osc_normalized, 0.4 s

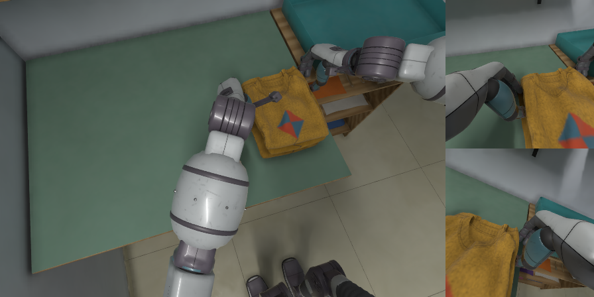R 637 -191 55, 4 17 -99, 99 -17 1, 38, tips 17 29 153, 30 87 154, 6 87 154. L 613 26 54, 1 -43 -90, -99 -12 4, 38, tips 20 -29 153, 29 -87 155, 6 -87 154. Base. Camera 259 241 721, 35 -15 -93, -34 -94 2

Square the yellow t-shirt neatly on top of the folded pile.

[0.000, 0.026, 0.013, 0.000, 0.000, 0.000, 0.35, 0.021, -0.003, 0.003, -0.004, -0.007, 0.002, 0.000, 0.000, 0.000, 0.002, -0.022, 0.015, 0.000, 0.000, 0.000, 0.35, 0.008, 0.006, -0.002, 0.000, 0.000, 0.000, 0.000, 0.000, 0.000, 0.000, 0.000, 0.000]
